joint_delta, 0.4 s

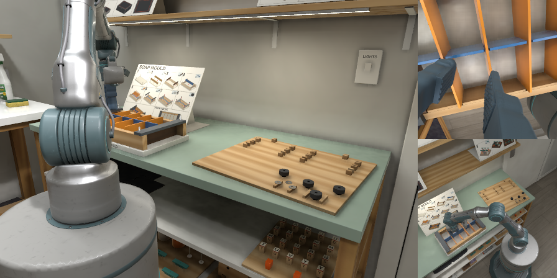R joints -32 27 91 -2 69 -106, 493 277 126, -9 -9 -99, -66 -74 13, 41. Torso joints 104. Base. Camera -437 -474 359, 89 34 -30, 35 -94 1

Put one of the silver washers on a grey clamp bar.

R606407646519465639496 B500500500
